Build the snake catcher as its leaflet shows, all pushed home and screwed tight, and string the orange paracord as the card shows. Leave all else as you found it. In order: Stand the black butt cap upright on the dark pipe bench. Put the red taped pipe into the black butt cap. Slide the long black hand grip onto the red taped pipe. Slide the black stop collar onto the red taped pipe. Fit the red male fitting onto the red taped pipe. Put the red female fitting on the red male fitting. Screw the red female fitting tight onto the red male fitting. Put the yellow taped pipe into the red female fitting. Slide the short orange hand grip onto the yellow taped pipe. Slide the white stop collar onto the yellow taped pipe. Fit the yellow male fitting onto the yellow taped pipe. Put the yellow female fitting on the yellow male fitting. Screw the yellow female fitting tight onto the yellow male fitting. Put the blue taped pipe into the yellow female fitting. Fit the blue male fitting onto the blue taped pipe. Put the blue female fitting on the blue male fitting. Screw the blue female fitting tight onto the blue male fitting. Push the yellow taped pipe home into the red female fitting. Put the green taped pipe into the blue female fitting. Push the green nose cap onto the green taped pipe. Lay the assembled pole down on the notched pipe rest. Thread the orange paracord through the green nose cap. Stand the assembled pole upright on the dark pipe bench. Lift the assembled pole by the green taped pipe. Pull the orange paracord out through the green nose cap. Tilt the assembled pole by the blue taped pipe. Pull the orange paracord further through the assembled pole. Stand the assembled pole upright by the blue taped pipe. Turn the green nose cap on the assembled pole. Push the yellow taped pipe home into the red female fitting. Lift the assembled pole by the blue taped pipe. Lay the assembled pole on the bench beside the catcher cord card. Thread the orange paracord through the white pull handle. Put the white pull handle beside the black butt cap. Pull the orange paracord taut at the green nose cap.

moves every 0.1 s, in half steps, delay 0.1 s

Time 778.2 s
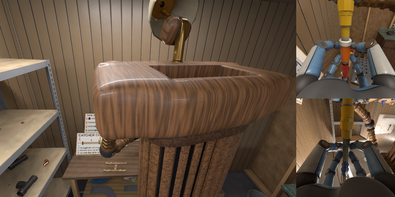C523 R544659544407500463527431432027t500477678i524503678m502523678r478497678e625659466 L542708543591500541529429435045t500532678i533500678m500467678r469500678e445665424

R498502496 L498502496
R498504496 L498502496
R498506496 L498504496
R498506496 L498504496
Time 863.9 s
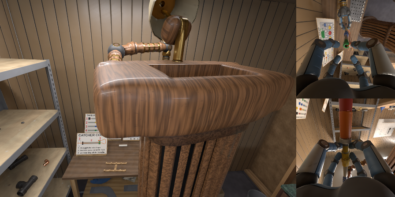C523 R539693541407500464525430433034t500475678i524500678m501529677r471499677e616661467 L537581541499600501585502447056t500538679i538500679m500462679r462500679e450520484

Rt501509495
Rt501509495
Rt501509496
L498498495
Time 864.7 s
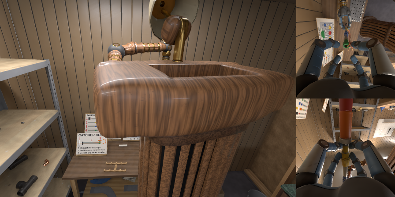C523 R539693541407500464525430433034t500475678i524500678m501529677r471498677e616661467 L537581541499600501585502447056t500538679i538500679m500462679r462500679e450520484

Rt501509496
Rt501509496
Rt501509496i487493493
Rt501509495
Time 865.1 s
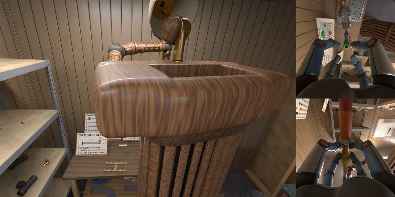C523 R539693541407500464525430433035t500475678i524500678m501529677r471499677e616661467 L537581541499600501585502447056t500538679i538500679m500462679r462500679e450521484

Rt501509495
R498496496499500503500t501509496
Rt501509496
Rt501509496
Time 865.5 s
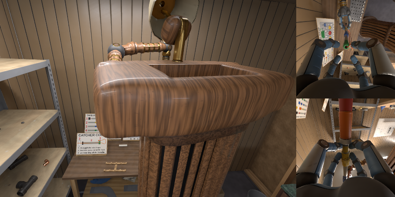C523 R539693541407499464526430434035t500475678i524500678m501529677r470499678e616661467 L537581541499600501585502447056t500538679i538500679m500462679r462500679e450521484

R499498494t501509496
R499500494t501509496
R498500496t501509496
R498500496t501509496m493494498
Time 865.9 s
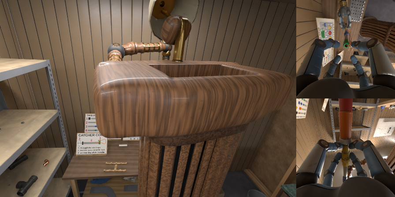C523 R539694541407499464526430434035t500475678i524500678m501529677r470499678e615661467 L537581541499600501585502447056t500538679i538500679m500462679r462500679e450521484

Rt501509496
Rt501509496
Rt501509496m494493497
Rt501509496
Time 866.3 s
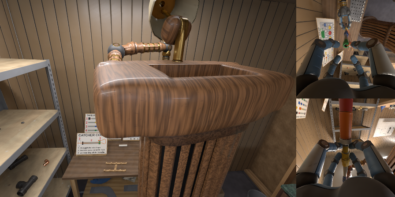C523 R539694541407499464526430434035t500475678i524501678m501529678r470499678e615661467 L537581541499600501585502447056t500538679i538500679m500462679r462500679e450521484

Rt501509496
Rt501509495
Rt501509495
Rt501509495
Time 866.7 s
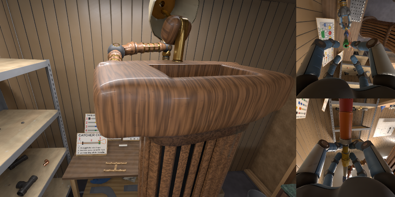C523 R539694541407499464526430434035t500475678i524501678m501529678r470499678e615661467 L537581541499600501585502447056t500538679i538500679m500462679r462500679e450521484

Rt501509496i488492494
Rt501509496
Rt501508496
Rt501509496
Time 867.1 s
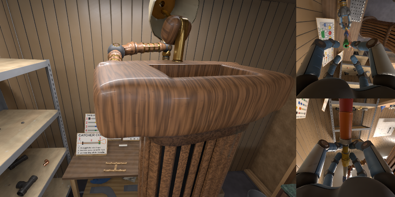C523 R539694541407499464526430434035t500475678i524501678m501529678r470499678e615661467 L537581541499600501585502447056t500538679i538500679m500462679r462500679e450521484

Rt501509496
Rt501509496
Rt501509495
Rt501509495
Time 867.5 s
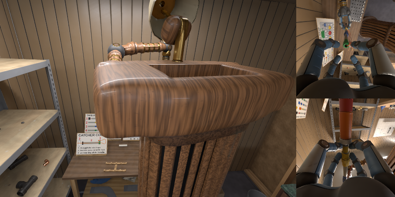C523 R539694541407499464526430434035t500475678i524501678m501529678r470499678e615661467 L537581541499600501585502447056t500538679i538500679m500462679r462500679e450521484

Rt501509495
Rt501509496 Lt500501500
Rt501509496 Lt500510504i515500504m500490503r486500504
Rt501509496 Lt500530506i548500506m500467506r452500506
Rt501509496 Lt500553504i581500494m500444503r418500495
Rt501509495 Lt500558497i581500483m500440497r419500483
Rt501509495 Li555500480m500457494r444500479
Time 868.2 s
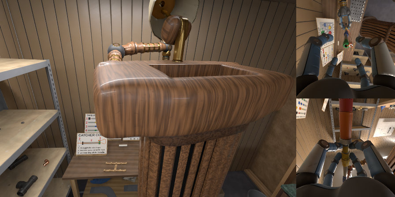C523 R539694541407499464526430434035t500475678i524501678m501529678r470499678e615661467 L537581541499600501585502447114t500567685i581500686m500433685r419500686e450521484

Rt501509495 Lt500522495i526500486r473500485
Rt501509496 Lt500510497i516500489r484500489
Rt501509496 Li513500490r488500491
Rt501509496 Lt500501499
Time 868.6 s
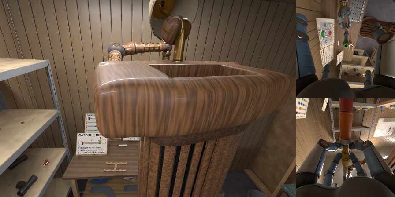C523 R539694541407499464526430434035t500475678i524501678m501529678r470499678e615661467 L537581541499600501585502447195t500609679i637500665m500391680r363500665e450521484

Rt501509496 L496498491502500499500t500486500m500505499
Rt501509495 L492498486504502498500m500511499e488512503
Rt501509495 L486496478506504499500t500488500m500511499e475520502
Rt501509495 L477494469508506499500t500493500m500511500e462518497
